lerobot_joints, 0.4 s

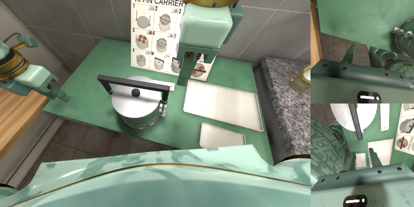R joints 128 29 -81 124 161 -116 63, 320 -80 265, 0 0 -100, 96 -28 0, 40. L joints 128 74 -109 135 136 -110 79, 360 301 142, 0 -1 -100, -27 -96 1, 42. Torso joints 271. Base. Camera 158 -5 436, 46 -4 -89, -8 -100 0
{"right_j1.pos": 128.1, "right_j2.pos": 28.8, "right_j3.pos": -81.1, "right_j4.pos": 123.8, "right_j5.pos": 161.4, "right_j6.pos": -115.6, "right_j7.pos": 62.7, "right_grip.pos": 37, "left_j1.pos": 127.8, "left_j2.pos": 74.3, "left_j3.pos": -108.6, "left_j4.pos": 134.6, "left_j5.pos": 136.2, "left_j6.pos": -109.7, "left_j7.pos": 78.7, "left_grip.pos": 38, "t1.pos": 270.7, "forward.pos": 0.0, "left.pos": 0.0, "turn_left.pos": 0.0}

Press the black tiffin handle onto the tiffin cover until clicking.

{"done": true}
